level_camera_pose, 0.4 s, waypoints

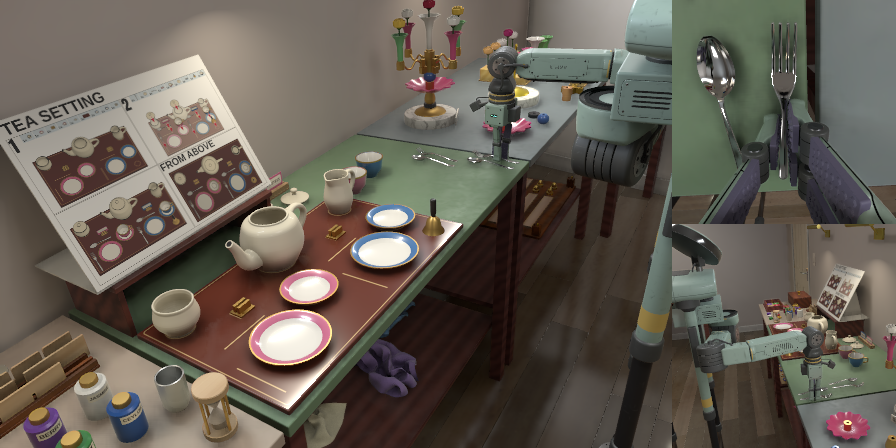R 384 626 1438, 0 100 0, 63 0 78, 6. Base. Camera 643, -4 49 87, 100 9 0
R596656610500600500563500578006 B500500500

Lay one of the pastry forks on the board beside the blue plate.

R595651608500600500563500578000
